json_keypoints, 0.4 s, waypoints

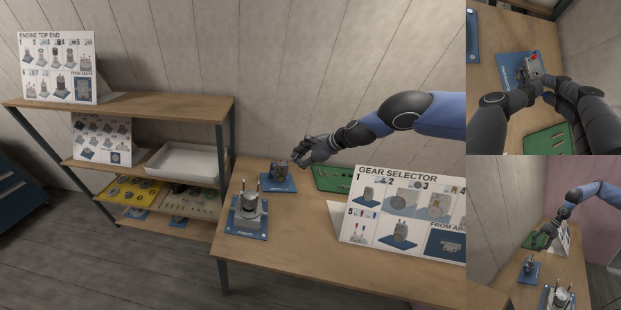R 721 -110 1025, 44 44 -78, 89 -11 44, 0, tips 0 -11 177, 15 5 177, -15 10 179. Base. Camera 139 17 1452, 76 21 -62, 27 -96 -1
{"arm": {"points": [667.8, -162.6, 1119.1, 712.0, -109.0, 1020.7, 729.8, -111.1, 1029.6], "thumb": [0.0, -10.8, 176.9], "index": [15.2, 5.1, 176.8], "middle": [-15.2, 9.9, 179.0]}, "base": [0.0, 0.0, 0.000]}

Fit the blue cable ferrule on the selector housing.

{"arm": {"points": [674.3, -139.8, 1118.8, 715.9, -83.5, 1020.8, 733.9, -85.8, 1029.2], "thumb": [0.0, -7.8, 176.0], "index": [15.2, 5.1, 176.6], "middle": [-15.2, 4.1, 176.9]}}
